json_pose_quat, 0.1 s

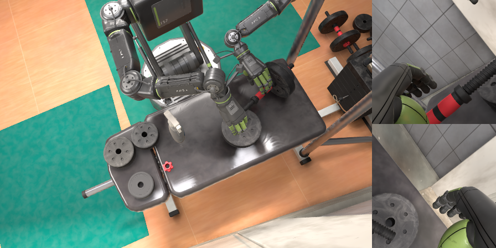R 597 -12 205, -11 -3 -99, 96 24 -11, 86, tips 15 -4 125, 21 97 125, 4 97 125, -12 98 121, -28 98 106. L 509 164 116, 53 10 -84, -84 -6 -54, 68, tips 15 -5 124, 21 -88 126, 4 -88 125, -12 -89 122, -27 -88 110. Base. Camera 892 -251 1268, -32 6 -95, 47 88 -10
{"right": {"position": [0.597, -0.012, 0.205], "rotation": [0.033, -0.616, -0.786, 0.044], "gripper": 0.086, "thumb": [0.015, -0.004, 0.125], "index": [0.021, 0.097, 0.125], "middle": [0.004, 0.097, 0.125], "ring": [-0.012, 0.098, 0.121], "little": [-0.028, 0.098, 0.106]}, "left": {"position": [0.509, 0.164, 0.116], "rotation": [0.227, -0.707, 0.648, -0.170], "gripper": 0.068, "thumb": [0.015, -0.005, 0.124], "index": [0.021, -0.088, 0.126], "middle": [0.004, -0.088, 0.125], "ring": [-0.012, -0.089, 0.122], "little": [-0.027, -0.088, 0.110]}, "base": [0.000, 0.000, 0.000]}

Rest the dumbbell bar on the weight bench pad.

{"right": {"position": [0.598, -0.012, 0.204], "thumb": [0.015, -0.004, 0.124], "little": [-0.028, 0.099, 0.105]}, "left": {"position": [0.528, 0.165, 0.095], "rotation": [0.231, -0.712, 0.643, -0.163], "little": [-0.028, -0.090, 0.109]}}
